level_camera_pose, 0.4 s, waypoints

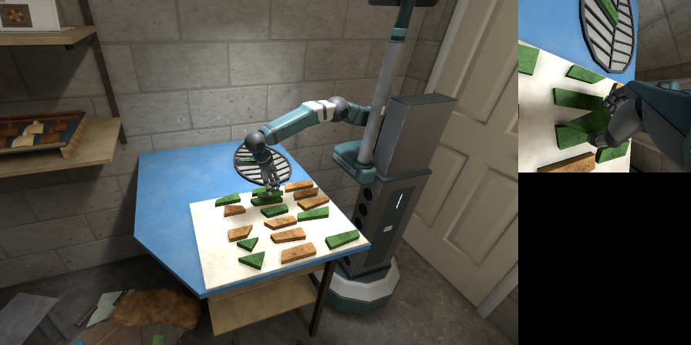R 68 626 833, 22 89 -40, 35 31 88, 56, tips 15 12 124, 21 83 125, 4 82 125. Base. Camera 711, 1 54 84, 100 -2 0
R517656458522589460535531588056t500500500i500500500m500500500 B500500500

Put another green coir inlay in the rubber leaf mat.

R523660467516597481569503573042t500510499i499493499m500497500
